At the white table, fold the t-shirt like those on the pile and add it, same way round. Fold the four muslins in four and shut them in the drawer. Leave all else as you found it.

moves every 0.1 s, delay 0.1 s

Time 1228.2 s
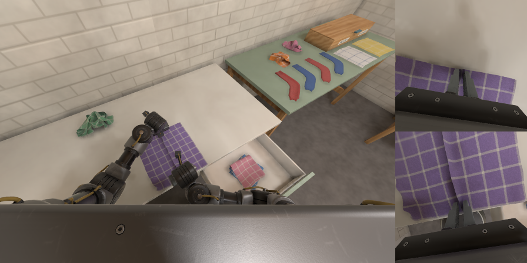C557 R485682305484595527586500551011e562642267 L448682365481593533586500551011e425637278 E500557

hold
L499505500
R500503500500500500497 L499505500500500500497
hold
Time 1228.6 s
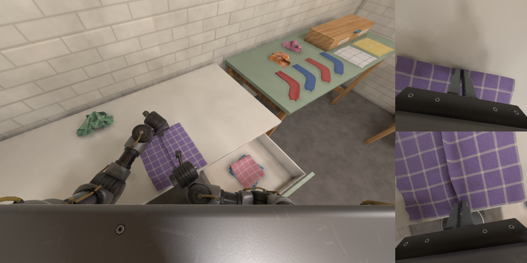C557 R485682305484595527586500551007e562642266 L448682365481593532586500551007e425637278 E500557

R500504500500500499505 L499504499500500501505
hold
R500504501499500500495 L499505500499500500495
hold
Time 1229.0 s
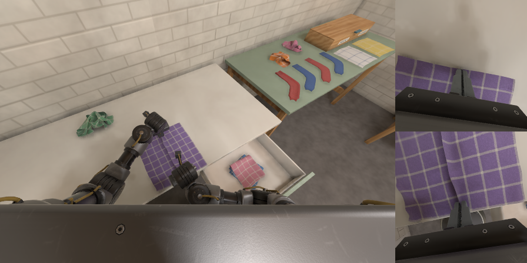C557 R485683305484595527586500551004e562642266 L448682365481592533586500551004e424637278 E500557

R501503500
hold
R500504500
hold
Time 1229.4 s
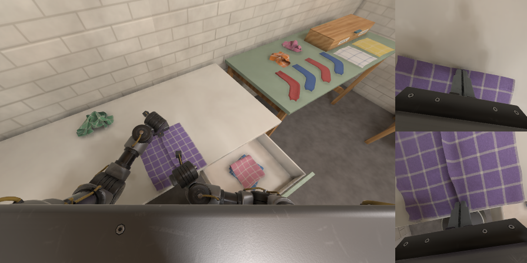C557 R485682305484595527586500551002e562642266 L448682365481593533586500551002e425637278 E500557

hold
L499504500
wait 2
R500500500500500500500 L500500499
R501495500 L500495499500500501500
R501488500501500502500 L500488500501500501500
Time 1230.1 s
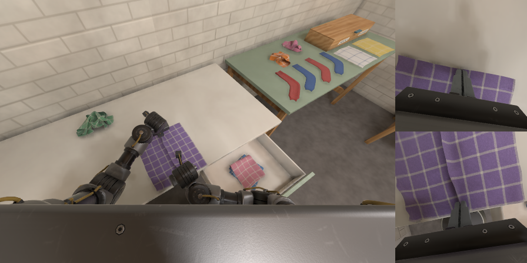C557 R485682305484595527586500551002e562642267 L448682365481593532586500551002e425637278 E500557

R501482499 L501482499502500502500
R502479498501500503500 L502479498503500502500
R502477499501500503500 L502477498503500502500
R502477498501500504500 L501478498503500502500
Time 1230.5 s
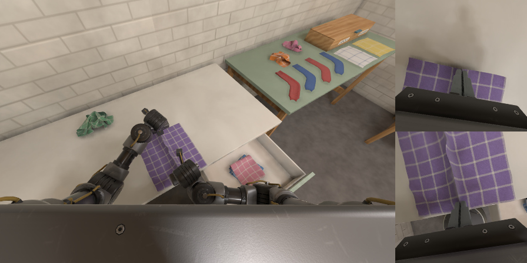C557 R486673304480594529586503551002e566640274 L449673364479591536586500551002e423636278 E500557

R502478498502500504500 L502478498503500503500
R503478498502500504500 L503478498503500504500
R503477498502500505500 L505477498504500504500
R504477497501500505500 L505477498504501504500
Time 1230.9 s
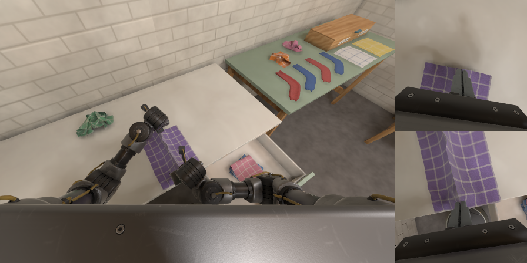C557 R486665304475592531586506551002e569637279 L450665363475588540586502551002e421635280 E500557

R505478497501501505500e510491518 L505477498504501504500
R504478497502501505500e509490519 L505477498503500504500
R504478497501500504500e508490516 L505478498503500503500
R504477497501500504500e506491514 L506478498504500503500
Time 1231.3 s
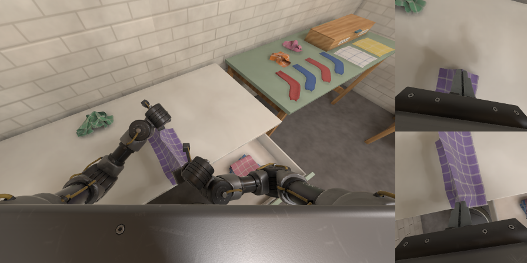C557 R489654302468589533586512550002e574633288 L452654362470584545586504550002e418632284 E500557

R504477497501500504500e505491513 L505478497504500503500
R504479497501500504500e505492513 L505479497503500503500
R503481497501500503500e504493511 L504481498503500503500
R503485498501501503500e503494508 L504485498
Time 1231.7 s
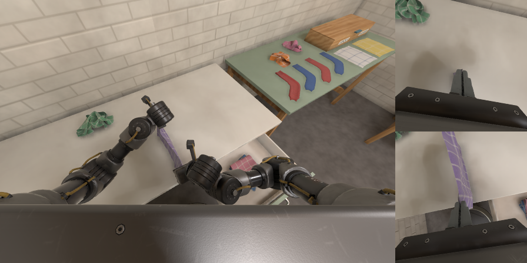C557 R490645301464586535585515551002e576629293 L454645361466580549586505550002e417629288 E500557

R503489499e502496506 L503488499502500502500
R501494499e501498503 L502494499
Re500499501
hold
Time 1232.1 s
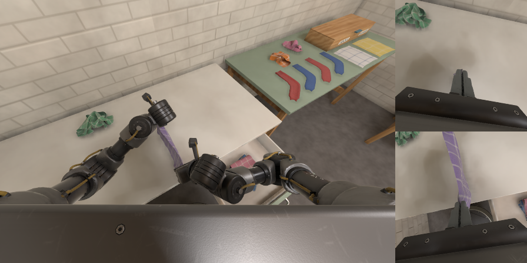C557 R491642301462586536585517550002e576628295 L455642361465579551586506551002e417628290 E500557

R500500500
hold
hold
hold
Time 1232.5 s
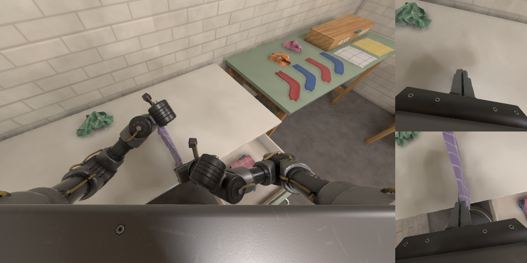C557 R491642301462586536585517550002e576628295 L455643361465579551586506551002e417628290 E500557

hold
hold
hold
hold
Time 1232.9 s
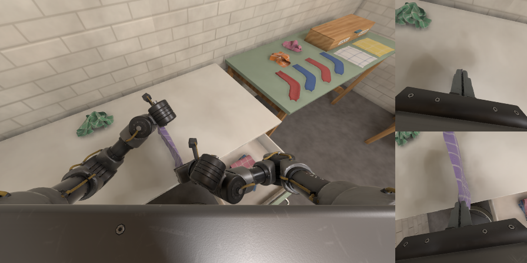C557 R491642301463586536585517550002e576628295 L455643361465579551586505551002e417628290 E500557

hold
hold
hold
hold
hold
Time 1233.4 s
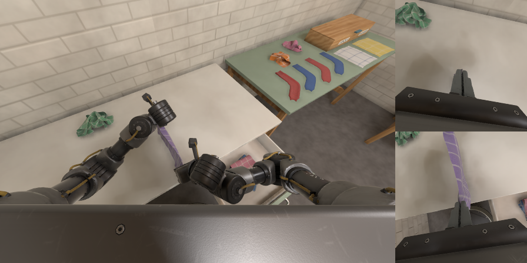C557 R491642301463586536585516550002e576628295 L455643361465579551586505551002e417628290 E500557

hold
R500494500500500503500 L500493500502500501500
R500488499501500505500 L500488500504500503500
R501486499502501505500 L499485500505500503500
R501486499502501505500 L499485500506500503500
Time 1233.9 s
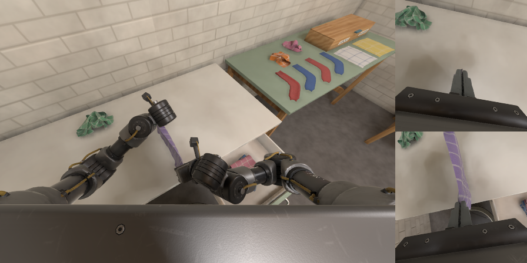C557 R491639300459584536584520550002e578627296 L455639361463576554586506551002e415626292 E500557

R501486500502501505500 L500485501506501503500e491489511
R501487499501500505500 L500486501505500503500e489486514
R500491499501500504500 L499491501503500502500
L500497500
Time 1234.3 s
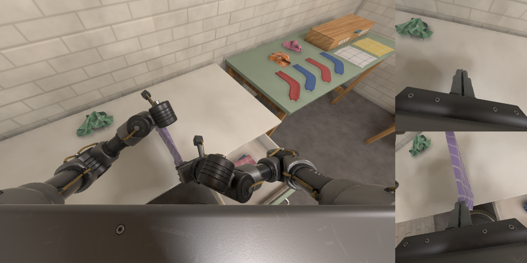C557 R491634300454580539584524550002e579626298 L455634361461570559586505551002e412622296 E500557

hold
R500500500
hold
hold
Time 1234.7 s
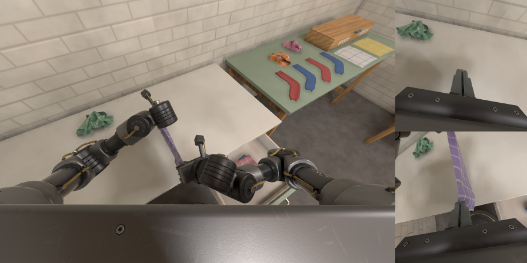C557 R491633300453579539583525550002e580625298 L455633361460570560586505551002e411622296 E500557

hold
hold
hold
hold
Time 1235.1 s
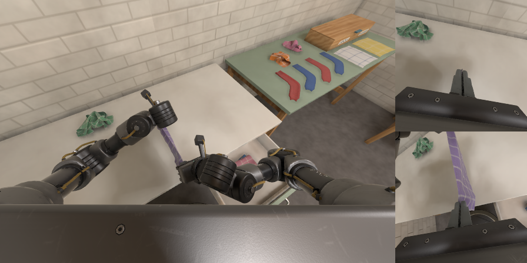C557 R491633300453579539583525550002e580625298 L455633361460570560586505551002e411622296 E500557

hold
hold
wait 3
Re499510487
Re498519473
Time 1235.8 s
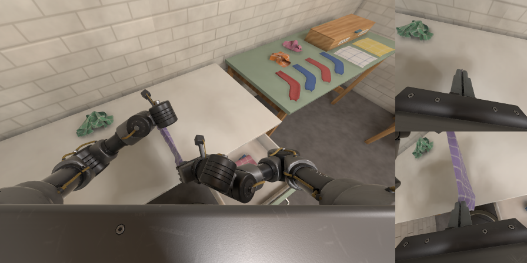C557 R491633300453579539583525550002e580627296 L455633361461570560586505551002e411622296 E500557

Re497523466
Re496520466
Re494519465
R500503501500500499500e495514471 L500503500
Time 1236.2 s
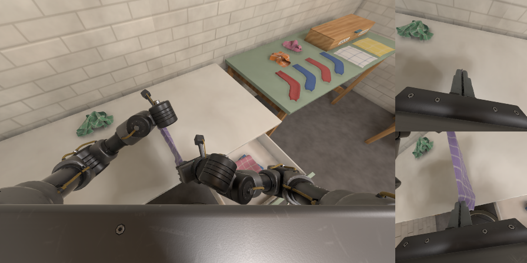C557 R491633300453579539583525550002e578636282 L455633361461570560586505551002e411622297 E500557

R501508501e499507483 L500508500498500500500
R502512501499500498500e502504492 L501513501496500499500
R503517502498500496500e503503494 L503517502494500499500
R505519504498500496500e504503491 L506519503494499499500
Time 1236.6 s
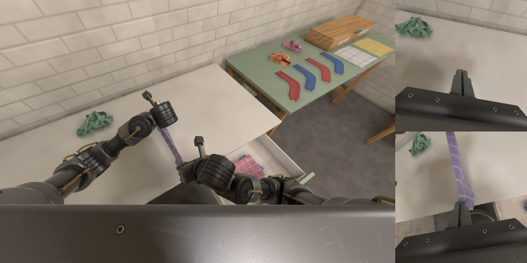C557 R492638301456581538584523550002e578638276 L456638362461573556586507550002e413623295 E500557

R507520505498500497500 L508520503494499499500
R510519506 L510519505495500499500
R513517507499500499500 L513517507496500499500
R516515509498500499500 L516515509497500499500
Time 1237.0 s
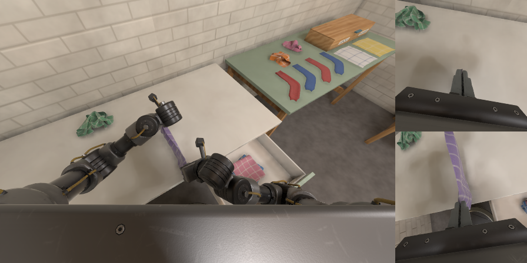C557 R495646303458584536584521549002e581640270 L460646364462577550586510551002e419625295 E500557

R517515509498500500500 L517514509498500499500
R517514510498500500500 L517514510498500499500
R517513510498500500500 L517513509
R517512510497499499500 L517512510498500500500
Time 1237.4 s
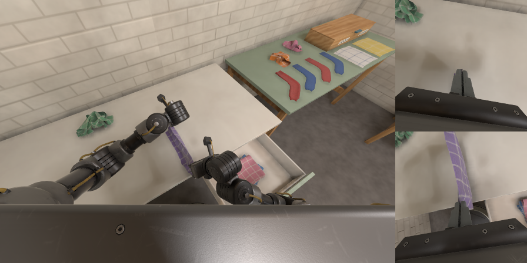C557 R502651307458585533584523549002e581643261 L466651367462579548586510551002e424625297 E500557

R517512510497499499500 L517512510
R517513511497500499500 L517513510498500500500
R516514510497500500500 L517514509
R516514510497499500500e479503481 L516513509499500500500
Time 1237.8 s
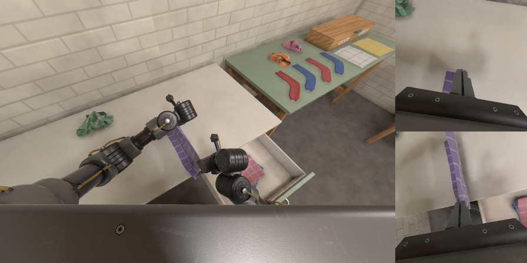C557 R510657311458586528584525549002e574645250 L474658372462580546586512550002e433623301 E500557

R516515509497499500500e475502480 L515514509498500501500
R515515509497500499500e477501485 L515514509
R515515509496500499500e481500492 L516515509498500500500
R516515509496499499500e485499498 L516515508
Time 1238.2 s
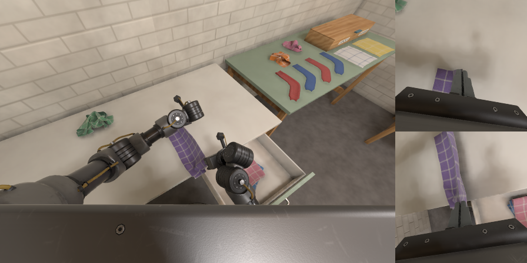C557 R516663315458588523583527548002e564646244 L480664376461581543585514550002e441621304 E500557

R516516509497499500500e487499501 L516515508499500500500
R515516508497499500500e488499502 L515515508498500500500
R514516508497499499500e489498504 L515516508
R514516508497499499500e490498506 L515516508498500500500
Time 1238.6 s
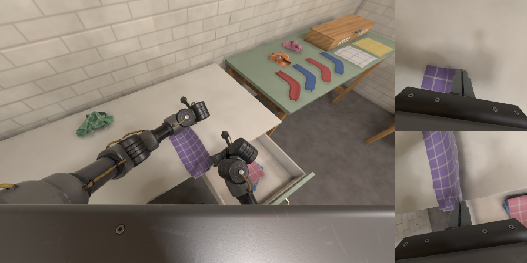C557 R522670319458589518582529548002e558645244 L486670379461582541585515550002e449618306 E500557

R515516508497500499500e491498507 L514516509
R514515508496500500500e492499508 L514515509499500500500
R513514508497499500500 L513514507498500500500
R511512507497499500500 L511512506
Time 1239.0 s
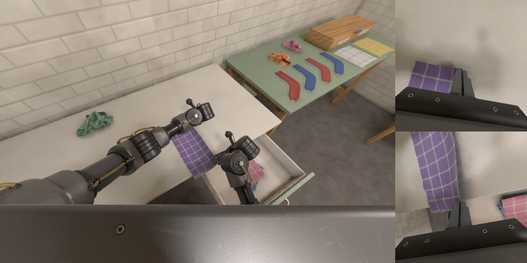C557 R528677322458590513582532548002e554645247 L492677383460583539585517550002e460613308 E500557

R509510505 L509509505
R506507503499500499500 L506506503
hold
hold
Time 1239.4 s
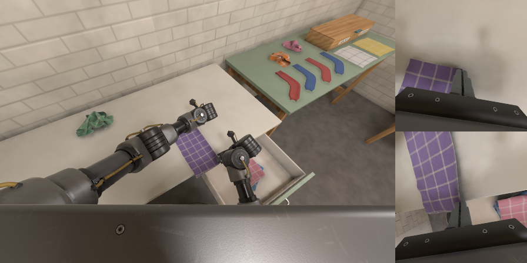C557 R531680324458590511582532548002e553644249 L495680384460583539585517550002e466610309 E500557

L499500499499500500500
hold
hold
hold
hold
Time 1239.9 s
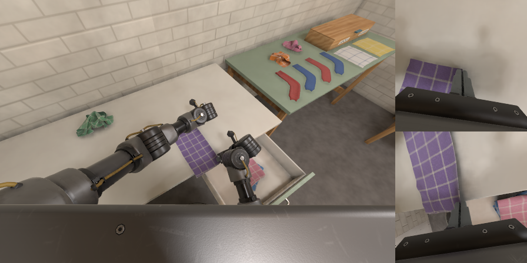C557 R531680324458590511582532548002e553644249 L495680384461584538585517550002e466610309 E500557

R501500501499499501500 L501500501
R502500501499499501512 L503500502500500500512
R503499502500500500500 L503499502501500500500
R503499501501500499500 L503499501
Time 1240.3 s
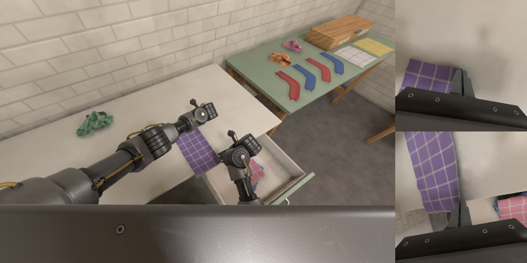C557 R531680324458590510581533548002e553644250 L496680385461584538585517550007e467609309 E500557

R502499501502500499500 L502499501501500499500
R502500501502500498500 L502499501501500498500
R503502502502500497500 L503501502502500498500
R505504503503500496500 L505504503503500497500
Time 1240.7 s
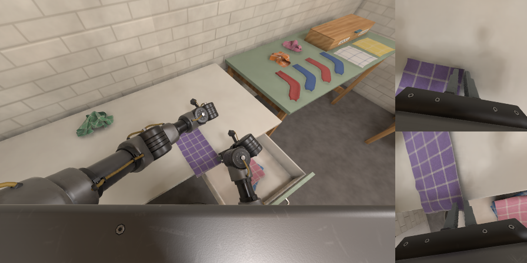C557 R533680325460591513582529549014e554644249 L497680386462583540585514550014e468610309 E500557

R510504505505501494500 L509504505504500495500
R513503507507501492500 L512503507505500494500
R513501507506500492500 L513500507505500494500
R510498506505500493500 L512497506505501495500
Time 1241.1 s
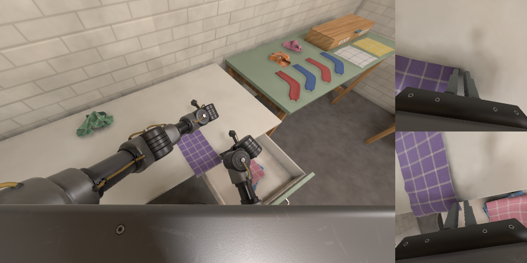C557 R537681327468593520585518550014e555645248 L500681388467583545586506551014e469609309 E500557

R508492504504500496500 L509492504503501497500
R505486502503500498500 L505487501
R500478500504498498500 L499478496500502501500
R496472498506497497503 L494472491500504503503
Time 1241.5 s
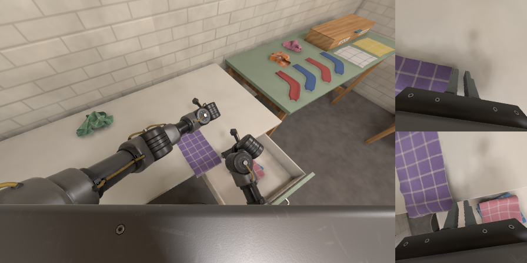C557 R539676328474593525585510551014e566646249 L503675388471583548587502550014e466611309 E500557

R494473497507496498500e535499507 L491473489500506504500
R493477498507496498505e527498507 L491477489499506504505
R492480499507496498500e521497506 L491480490498506504500
R492480499507496498500e521497507 L491481491499506504500
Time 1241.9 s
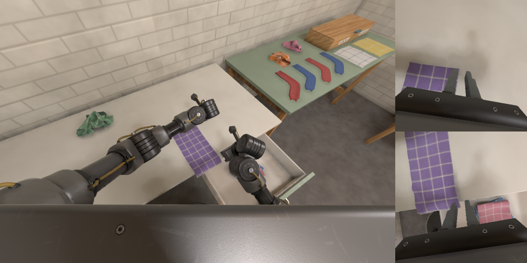C557 R537667328476591532583502556019e577645251 L500666384471582550590506543019e457614308 E500557

R493480498507495499500e521496508 L491481491499506505500
R494481498506495499500e519496509 L492482490499505505500
R496487499504497499500e511497506 L495488494499503503500
L497496498
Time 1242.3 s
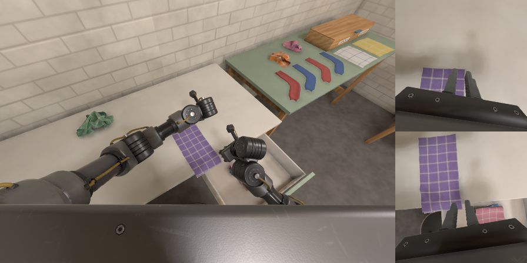C557 R534659327476589540579494561019e586643255 L497658381470581551593512535019e451616308 E500557

hold
hold
hold
B500500501
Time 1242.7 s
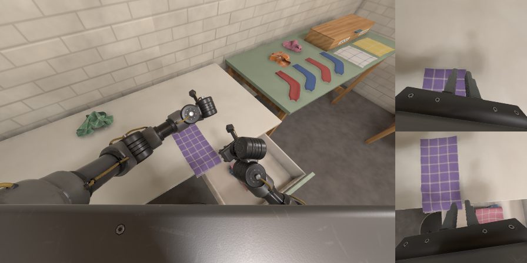C557 R534658327476588540579494561019e587643255 L497658380470581551593513535019e450616308 E500557

B499500505
B497500511
B495500517
B494500522
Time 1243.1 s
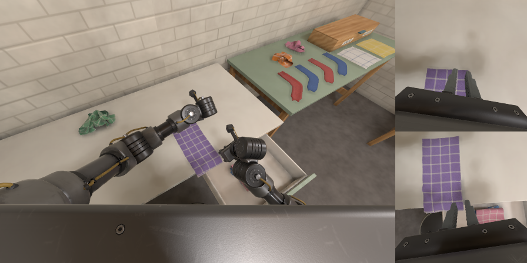C557 R534658327476588540579494561019e587643255 L496658380470581551593513535019e450616308 E500557

R499500499 L499499499 B493500528
R499500500 B491500533
B490500538
L499500499 B489500543
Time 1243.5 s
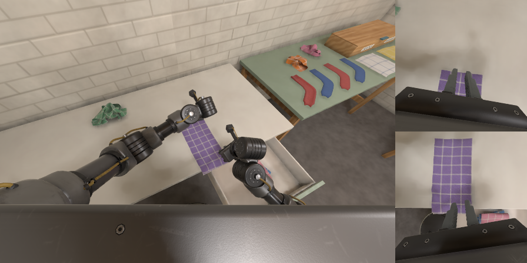C557 R534658327476588540579494561019e587643254 L496658380470581551593513535019e451616309 E500557

B487499548
B486499552
B485499556
R499500500 B484499560
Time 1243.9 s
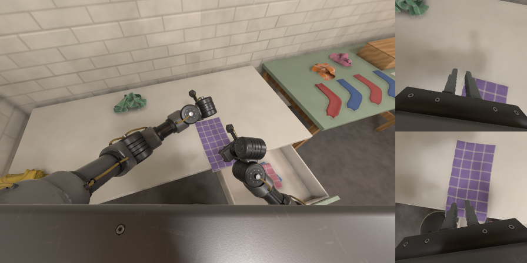C557 R534658327476588540579494561019e587643255 L496658380470581551593513535019e450617308 E500557

L500500500 B482499565
B481499569
L499499499 B481499572
B480499574
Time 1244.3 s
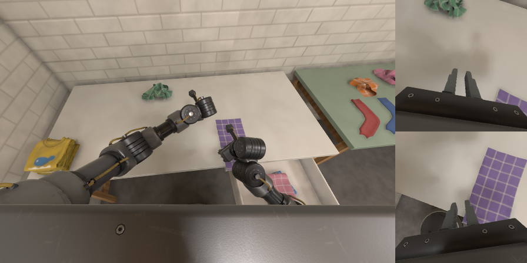C557 R534658327476588540579494561019e587643255 L496658380470581551593513535019e450617308 E500557

B479498577
L500500500 B479498580
R500499499 B478498582
B478498582
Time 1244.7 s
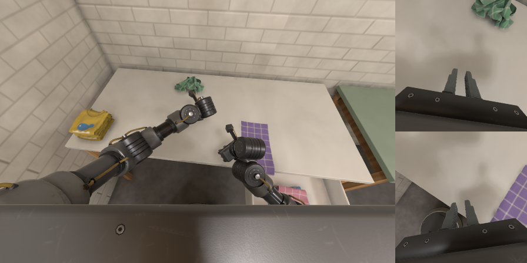C557 R533658327476588540579494561019e588643254 L496658380470581551593513535019e452617310 E500557

B477498584
B477498585
B477498585
B477498585
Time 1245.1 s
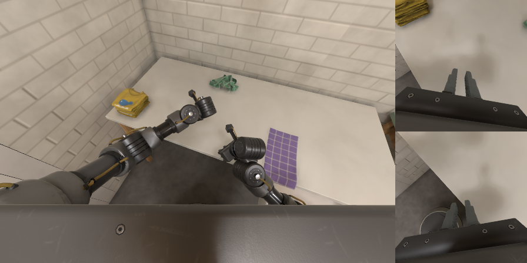C557 R533658327476588540579494561019e587643255 L496658380470581551593513535019e449617307 E500557

B477498585
R500500500 B477498585
B478498584
B478498583
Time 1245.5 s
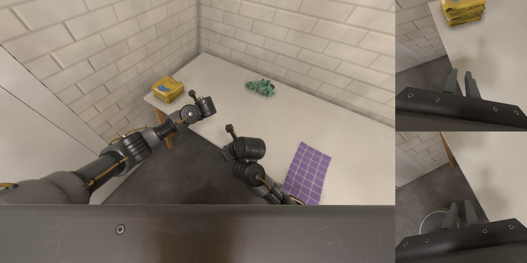C557 R533658327476588540579494561019e587643255 L496658380470581551593513535019e450617307 E500557

B478498581
B478498580
B479498577
B480498574
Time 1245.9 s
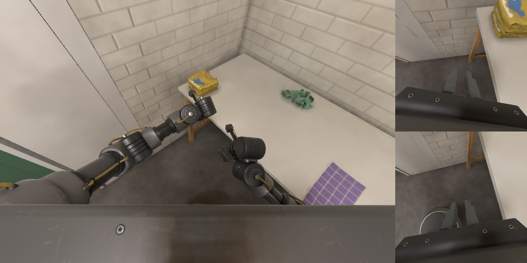C557 R533658327476588540579494561019e588643254 L496658380470581551593513535019e452617310 E500557

B481498571
R501500500 B482498568
L501500500 B483498565
B484498560
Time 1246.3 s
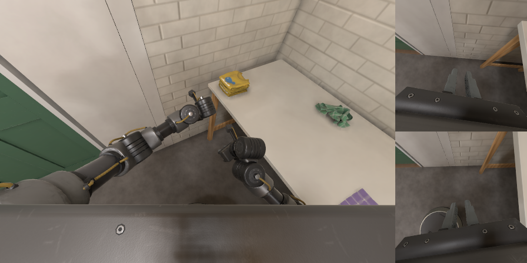C557 R534658327476588540579494561019e587643255 L496658380470581551593513535019e450617307 E500557

B484498557
B485498553
B487498548
B489498543
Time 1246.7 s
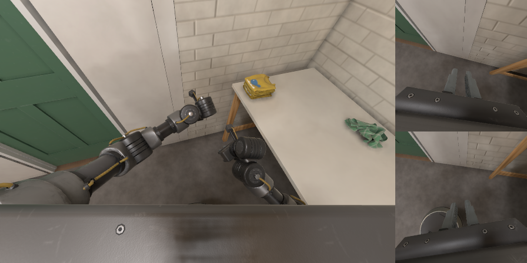C557 R534658327476588540579494561019e587643256 L496658381470581551593513535019e450617308 E500557

R501500500 L501500500 B490499538
B491499534
B493499529
B494499524
